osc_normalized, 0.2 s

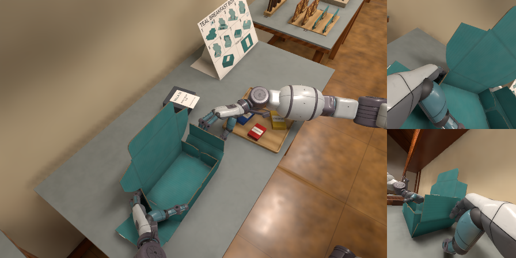R 765 0 56, -3 72 -69, 58 58 57, 61, tips 22 17 153, 30 99 154, 6 99 154. L 716 314 47, 12 -90 -41, -94 -24 25, 119, tips 33 37 139, 30 -148 140, 7 -151 140. Base. Camera 375 533 942, 42 -45 -79, -73 -68 1

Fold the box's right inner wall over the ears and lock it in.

[-0.034, 0.167, 0.018, 0.000, 0.000, 0.000, -0.03, 0.000, 0.000, 0.000, -0.007, -0.002, 0.000, 0.000, 0.000, 0.000, 0.000, 0.000, 0.000, 0.000, 0.000, 0.000, -1.00, 0.000, 0.000, 0.000, 0.000, 0.000, 0.000, 0.000, 0.000, 0.000, 0.000, 0.000, 0.000]
